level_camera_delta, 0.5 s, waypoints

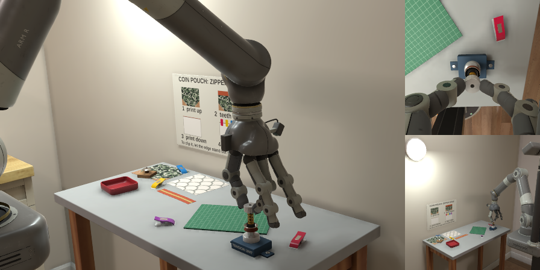R 78 369 948, 0 100 0, 60 0 -80, 19, tips 0 -23 176, 30 108 170, 0 20 178, -30 97 175. Base. Camera 476, -1 23 97, 100 6 0

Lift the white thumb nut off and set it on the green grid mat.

R500501501501381500485t500509497i500500500m500486495r500497502 B500500500
